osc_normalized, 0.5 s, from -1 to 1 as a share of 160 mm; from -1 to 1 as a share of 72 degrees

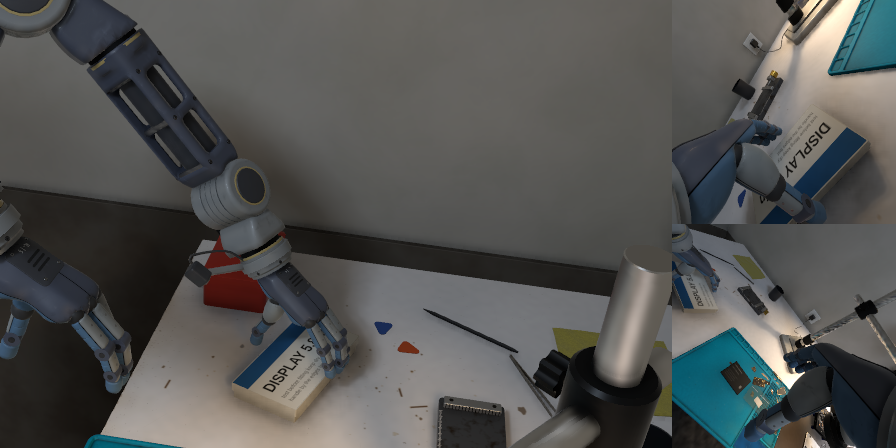R 587 15 233, 0 0 -100, 100 0 0, 81, tips 13 -10 103, 18 89 104, 3 90 105, -11 90 102. L 745 310 33, 2 0 -100, -93 36 -1, 81, tips 13 15 101, 17 -94 101, 3 -97 101, -11 -97 98. Camera 851 -536 715, -7 86 -50, 99 13 8

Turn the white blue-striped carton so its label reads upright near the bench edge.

[0.000, -0.001, 0.000, 0.000, 0.000, 0.000, -1.00, 0.000, 0.000, 0.000, 0.000, 0.000, 0.000, 0.000, 0.000, 0.000, 0.000, 0.000, 0.000, -0.007, 0.002, -0.112, 0.000, 0.000, 0.000, -1.00, 0.000, -0.076, 0.024, -0.001, 0.043, 0.016, 0.000, 0.016, 0.004, 0.001, 0.031, 0.009]
